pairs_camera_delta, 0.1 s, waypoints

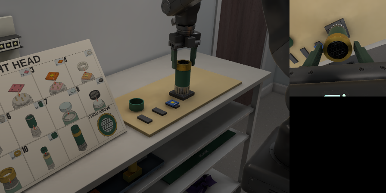R 147 -124 1174, 0 89 45, 89 -20 40, 71. Base. Camera 560, 0 -89 -45

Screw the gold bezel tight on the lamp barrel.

position x=+0 y=-1 z=+0 rotation rx=+0.1 ry=+0.9 rz=+0.7 grip=-16 | base forward=+0 left=+0 turn_left=+0.0
